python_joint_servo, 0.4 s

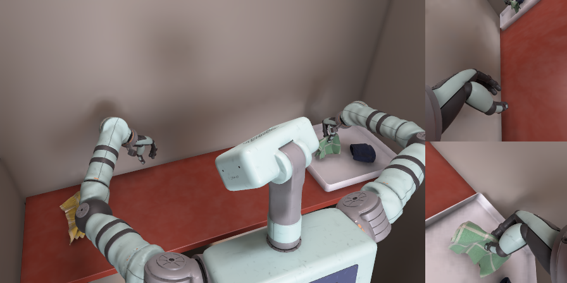R joints 71 93 -73 80 111 -45 17, 576 -518 86, 0 0 -100, 100 0 0, 1, tips 12 21 104, 17 35 103, 5 35 103. L joints 78 45 -39 63 114 -90 -8, 660 173 132, 0 1 -100, -48 87 1, 26, tips 12 -20 104, 18 -59 105, 4 -59 105. Torso joints 190. Base. Camera -274 274 947, 73 -27 -63, -35 -94 -1
right.servo_j([1.243, 1.628, -1.276, 1.403, 1.941, -0.788, 0.292])
right.gripper.move(0.001)
right.move_thumb(0.012, 0.021, 0.104)
right.move_index(0.017, 0.035, 0.103)
right.move_middle(0.005, 0.035, 0.103)
left.servo_j([1.369, 0.783, -0.678, 1.093, 1.997, -1.566, -0.138])
left.gripper.move(0.026)
left.move_thumb(0.012, -0.020, 0.104)
left.move_index(0.018, -0.059, 0.105)
left.move_middle(0.004, -0.059, 0.105)
torso.move(0.190)
base.move(0.000, 0.000, 0.000)

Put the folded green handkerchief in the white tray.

right.servo_j([1.224, 1.434, -1.282, 1.172, 1.938, -0.747, 0.197])
right.gripper.move(0.000)
right.move_thumb(0.014, 0.039, 0.099)
right.move_index(0.016, 0.027, 0.099)
right.move_middle(0.004, 0.032, 0.102)
left.servo_j([1.368, 0.782, -0.677, 1.090, 1.995, -1.564, -0.142])
left.move_thumb(0.013, -0.020, 0.104)
